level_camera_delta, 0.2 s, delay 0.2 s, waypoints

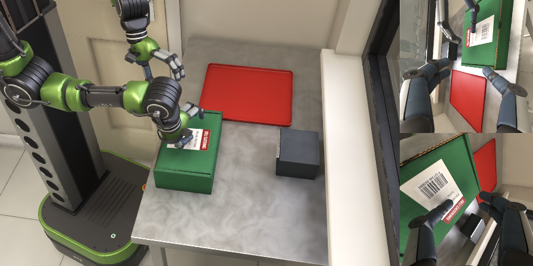R -26 854 757, 39 68 63, 35 -74 58, 48, tips 0 -33 146, 12 31 146, -12 31 147. L -91 804 878, 64 56 -54, -61 79 10, 59, tips 0 39 146, 12 -38 146, -12 -38 146. Base. Camera 985, -1 76 65, 100 1 0

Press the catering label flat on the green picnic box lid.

R494512507500500500499t500500500i500500500m500500500 L499500499500500499501t500500500i500500500m500500500 B500500500
